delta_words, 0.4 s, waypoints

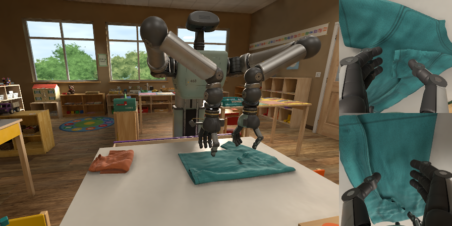R 176 319 672, -2 100 0, -18 0 98, 60, tips 0 -40 145, 23 38 147, 0 38 147, -23 38 147. L 364 322 727, 1 100 0, 73 -1 -68, 52, tips 0 36 145, 23 -34 147, 0 -34 146, -23 -34 147. Base. Camera 1167, 0 23 97, 100 0 0

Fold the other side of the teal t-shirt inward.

R up 1 away 2 tipaway 0 close 1t500500500i500500500 L up 1 away 3 cw 1 open 1t500500500i500500500m500500500r500500500 B431500500
